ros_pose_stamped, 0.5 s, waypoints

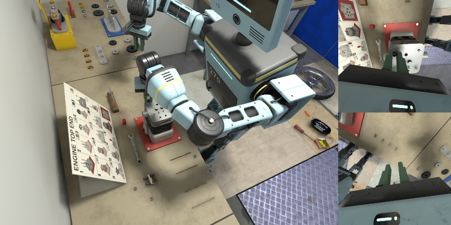R 397 -328 282, 0 1 -100, 71 -71 -1, 21. L 456 -37 228, 0 -1 -100, -96 27 0, 12. Base. Camera 653 502 920, -30 -51 -81, -91 40 8
right_pose: {position: {x: 0.3974, y: -0.3279, z: 0.2820}, orientation: {x: -0.924, y: -0.382, z: 0.001, w: 0.003}}
right_gripper: {position: 0.0210}
left_pose: {position: {x: 0.4559, y: -0.0371, z: 0.2277}, orientation: {x: 0.604, y: -0.797, z: 0.003, w: 0.003}}
left_gripper: {position: 0.0121}
base: {forward: 0.0000, left: 0.0000, turn_left: 0.000}

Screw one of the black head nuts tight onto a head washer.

right_pose: {position: {x: 0.3972, y: -0.3277, z: 0.2822}, orientation: {x: -0.924, y: -0.382, z: -0.002, w: 0.007}}
left_pose: {position: {x: 0.4546, y: -0.0357, z: 0.2168}, orientation: {x: 0.604, y: -0.797, z: 0.000, w: 0.001}}
left_gripper: {position: 0.0000}
base: {forward: -0.0003, left: 0.0000, turn_left: 0.000}
